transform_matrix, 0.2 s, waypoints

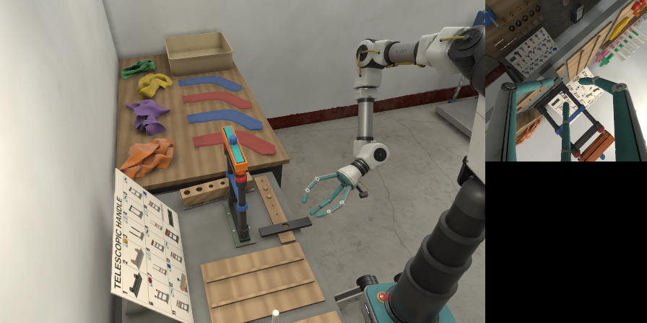R 394 -175 80, 81 43 -40, 24 38 89, 62, tips 0 -37 200, 32 19 200, -32 19 200. Base. Camera 681 567 951, -5 -76 -65, -100 9 -2
matrix: -0.535 0.240 0.810 0.394 0.819 0.381 0.428 -0.175 -0.206 0.893 -0.400 0.080; gripper: 0.062; thumb: 0.000 -0.037 0.200; index: 0.032 0.019 0.200; middle: -0.032 0.019 0.200
base: 0.000 0.000 0.000

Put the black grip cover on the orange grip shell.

matrix: -0.647 0.251 0.720 0.405 0.716 0.523 0.462 -0.173 -0.261 0.815 -0.518 0.086; index: 0.032 0.018 0.200; middle: -0.033 0.019 0.200
